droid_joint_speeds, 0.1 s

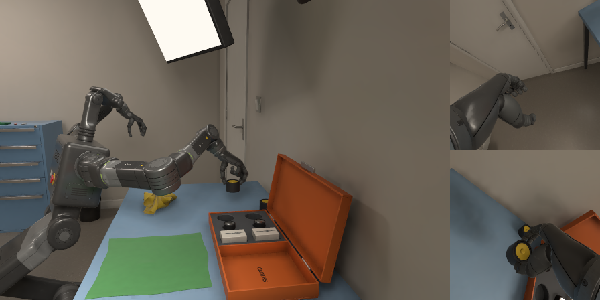R joints 118 68 -83 102 67 -87 57, 576 -398 903, 0 0 -100, 90 -43 0, 51, tips 15 14 124, 24 80 126, 6 79 125, -10 41 57, -22 42 51. L joints 144 81 -83 115 94 -97 35, 430 374 1015, 0 0 -100, -100 0 0, 57, tips 15 -11 124, 21 -83 126, 4 -83 125, -12 -84 122, -27 -85 109. Torso joints 117. Base. Camera -112 -1374 1267, 54 82 -19, 83 -55 0

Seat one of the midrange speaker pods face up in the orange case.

[-0.08, 0.34, 0.12, -0.34, 0.09, 0.23, -0.65, 0.63, 0.000, 0.000, 0.000, 0.000, 0.000, 0.000, 0.000, 0.000, 0.000, 0.000, 0.000, 0.000, 0.000, 0.000, 0.000, 0.00, 0.00, 0.00, 0.00, 0.00, 0.00, 0.00, 0.40, 0.000, 0.000, 0.000, 0.000, 0.000, 0.000, 0.000, 0.000, 0.000, 0.000, 0.000, 0.000, 0.000, 0.000, 0.000, 0.000, 0.000, 0.000, 0.00]
